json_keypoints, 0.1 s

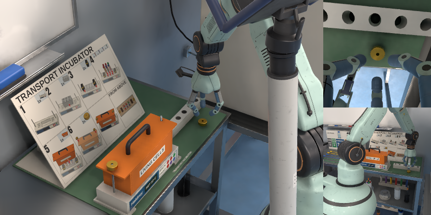R 423 -191 853, 0 0 -100, -26 -97 0, 38, tips 0 -27 147, 23 14 146, -24 13 147. Base. Camera -389 910 1884, 54 -59 -60, -74 -67 0
{"arm": {"points": [423.1, -190.8, 973.0, 430.9, -162.5, 853.1, 416.1, -218.6, 852.9], "thumb": [0.0, -27.2, 146.5], "index": [23.0, 13.8, 146.2], "middle": [-23.6, 13.2, 146.6]}, "base": [0.0, 0.0, 0.000]}

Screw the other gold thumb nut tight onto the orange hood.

{"arm": {"points": [424.8, -190.5, 963.5, 432.2, -162.5, 843.5, 417.6, -218.8, 843.5], "thumb": [0.0, -27.5, 146.6], "index": [22.7, 13.9, 146.1], "middle": [-24.2, 13.5, 146.6]}}
